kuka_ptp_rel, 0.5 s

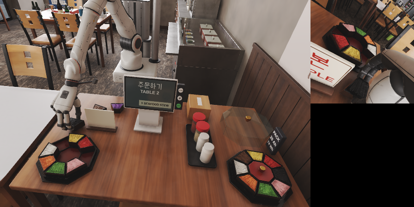R joints 27 25 120 88 11 -107, 593 -213 39, -1 0 -100, 98 -19 -1, 51, tips 22 30 177, 34 102 178, 9 102 178, -14 59 82, -31 58 75. Torso joints 460. Base. Camera 1275 241 719, -80 -4 -60, -8 100 5

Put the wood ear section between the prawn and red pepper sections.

PTP_REL {A1 0.03, A2 -7.42, A3 -0.49, A4 -36.50, A5 3.14, A6 35.69}
GRIP(36.2)
SET_ring({ring_x -0.9, ring_y 1.7, ring_z -1.2})
SET_little({little_x -0.5, little_y 0.9, little_z -1.6})
